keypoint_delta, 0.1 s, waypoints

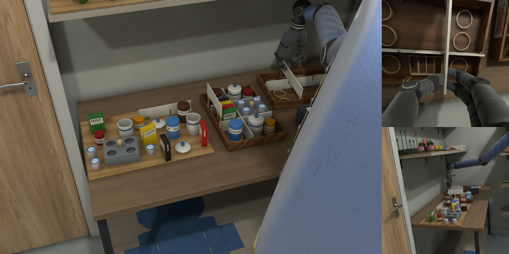R 409 926 1579, -11 99 1, -98 -11 -19, 0, tips 0 -11 176, 15 10 177, -15 10 177. Base. Camera 1021, -1 63 78, 100 2 0

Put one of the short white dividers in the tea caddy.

R497502499t500523488i500481491m500482492 B500500500
